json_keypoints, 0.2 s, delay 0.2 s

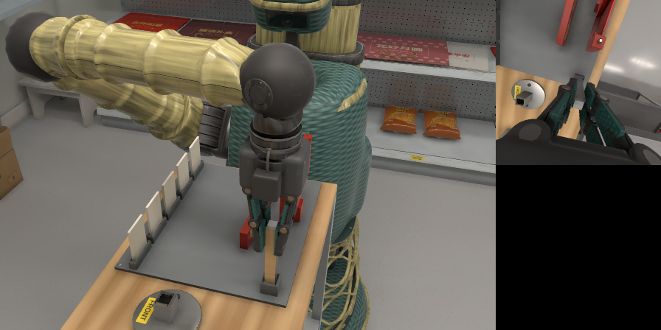R 608 95 113, 0 0 -100, 0 100 0, 15. Camera 1124 212 588, -79 -23 -56, -28 96 0
{"arm": {"points": [607.5, 95.1, 232.9, 607.7, 77.4, 113.0, 607.8, 112.7, 112.9]}}

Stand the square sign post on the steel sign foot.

{"arm": {"points": [607.9, 95.4, 244.9, 608.0, 85.4, 124.9, 608.0, 105.4, 124.9]}}
